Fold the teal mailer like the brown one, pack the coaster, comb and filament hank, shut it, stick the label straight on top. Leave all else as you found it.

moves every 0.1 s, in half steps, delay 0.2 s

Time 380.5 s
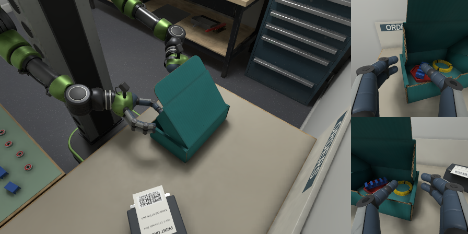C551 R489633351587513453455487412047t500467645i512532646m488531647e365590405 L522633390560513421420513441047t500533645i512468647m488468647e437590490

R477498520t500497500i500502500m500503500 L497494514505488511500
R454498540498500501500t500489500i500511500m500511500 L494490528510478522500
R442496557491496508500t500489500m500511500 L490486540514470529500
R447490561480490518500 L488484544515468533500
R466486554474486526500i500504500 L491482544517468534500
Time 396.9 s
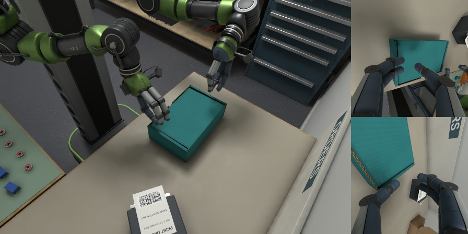C551 R489626343551558436536418455036t500471645i512524647m488525646e384594391 L531625381477588458443453433021t500520646i512481646m488481647e480591462

R466534393473538484500t500500501i500504501m500503501
R471546390472538487500t500503500i500499500m500497500
R478554390475534490500t500497502i500504502m500503502 L498498501
R492552400481526493500t500498501i500503501m500502501
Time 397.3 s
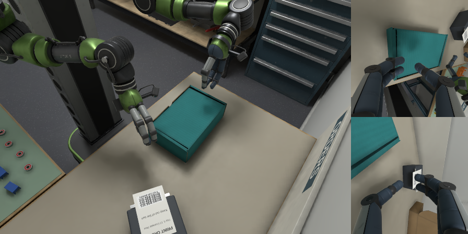C551 R483629326540543419519410462024t500479644i512519645m488521645e383594392 L529625383474587457444450433021t500520646i512481646m488481647e479592463

R502548412
R508532442
R505516468
hold
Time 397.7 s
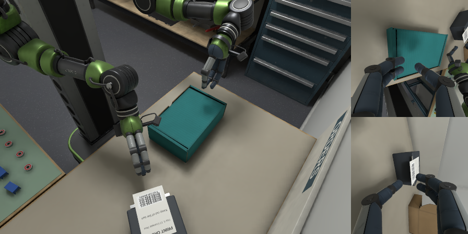C551 R482637310529533410511406469029t500476645i512522647m488522647e390594389 L529625383474587457444451433021t500520646i512481646m488481647e479592463

R499500498
hold
hold
R506498487t500504500i500495500m500495500
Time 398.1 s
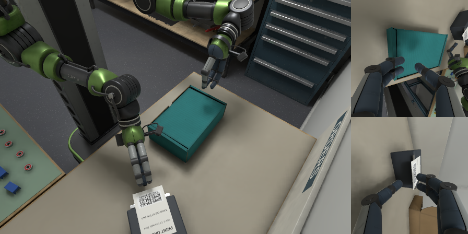C551 R483639307529533410511406469029t500476645i512523647m488523647e390594389 L529625383474587457444451433021t500520646i512481646m488481647e479592463

R512498471
R518496457499498498500t500504500i500495500m500495500
R518498455t500504500i500495500m500495500
R513496465t500504500i500495500m500495500
